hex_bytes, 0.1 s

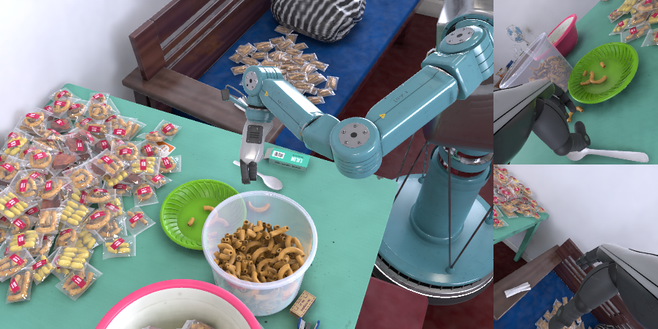R 96 804 1306, 0 100 0, -93 0 38, 96, tips 15 -12 123, 21 106 124, 4 106 125. L 12 1031 872, 0 100 1, 12 -1 99, 11, tips 18 -28 107, 18 -66 108, 6 -43 74. Camera 1085, 0 75 66, 100 -1 0

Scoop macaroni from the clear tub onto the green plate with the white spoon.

7FF8008008008008000008008008008008008008008008007AA7228438147F874CE21800800800800800800800800800
